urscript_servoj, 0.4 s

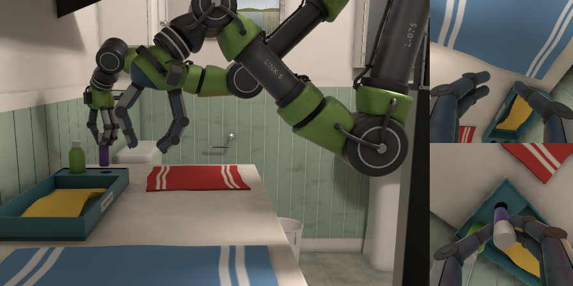R joints -7 39 67 -27 -79 -135, 732 -191 135, -3 2 -100, -77 64 4, 17, tips 0 -17 143, 12 18 146, -12 17 146. L joints 0 6 130 -13 -87 -164, 530 248 208, 17 0 -99, 92 35 16, 33, tips 0 26 146, 12 -24 147, -12 -24 147. Torso joints 698. Base. Camera 416 910 318, 1 -99 -17, -100 -1 0
servoj([-0.1153, 0.6797, 1.1777, -0.4726, -1.3848, -2.3515]) # right
rq_move(221) # right
set_thumb([0.000, -0.017, 0.143]) # right
set_index([0.012, 0.018, 0.146]) # right
set_middle([-0.012, 0.017, 0.146]) # right
servoj([0.0062, 0.1003, 2.2621, -0.2226, -1.5216, -2.8544]) # left
rq_move(188) # left
set_thumb([0.000, 0.026, 0.146]) # left
set_index([0.012, -0.024, 0.147]) # left
set_middle([-0.012, -0.024, 0.147]) # left
set_torso([0.698])
set_base([0.000, 0.000, 0.0000])

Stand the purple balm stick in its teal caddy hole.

servoj([-0.1044, 0.6733, 1.1253, -0.4533, -1.3453, -2.3381]) # right
rq_move(251) # right
set_thumb([0.000, 0.003, 0.135]) # right
set_index([0.012, -0.002, 0.138]) # right
set_middle([-0.012, -0.001, 0.138]) # right
set_base([0.000, 0.000, -0.0001])
